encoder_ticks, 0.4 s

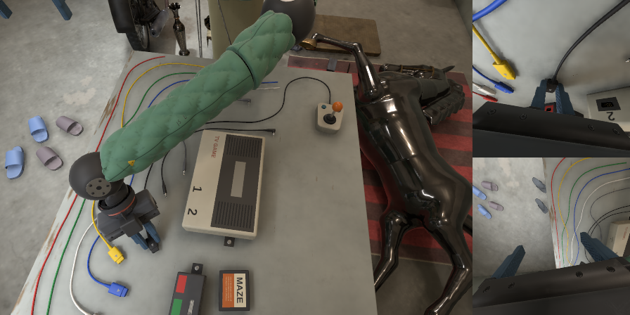R joints 119 67 -103 116 -74 98 -131, 651 -389 1109, 0 0 -100, 0 100 0, 110. L joints 85 -9 -99 41 62 -78 89, 1037 -184 817, 42 27 -87, -54 84 0, 19. Torso joints 587. Camera 1110 11 1415, -44 1 -90, -2 100 2
3403,2815,880,3369,1202,3161,552,110,3016,1946,921,2517,2758,1160,3059,19,587

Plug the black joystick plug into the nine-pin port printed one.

3403,2815,880,3369,1202,3161,552,110,3027,1953,930,2546,2758,1103,3134,0,587
